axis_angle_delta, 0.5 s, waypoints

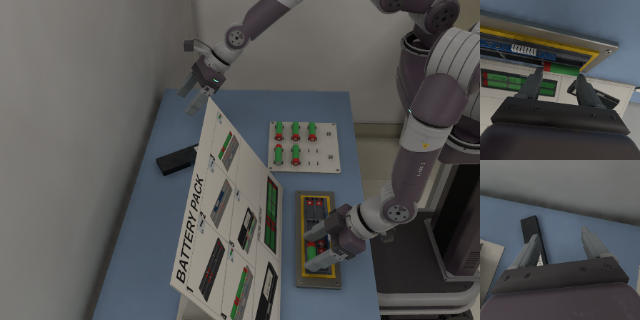R 725 -25 117, 65 23 -73, 34 -94 0, 78. L 428 411 44, 66 -4 -75, 6 100 -1, 64. Camera 543 1000 896, 3 -71 -70, -100 -1 -4

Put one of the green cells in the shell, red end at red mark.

right position: 0.0 0.1 0.0; rotation: 0.43 -0.42 0.80 0.3
left position: 0.0 0.0 -1.0; rotation: 0.01 0.99 0.12 0.3; gripper: 5.6
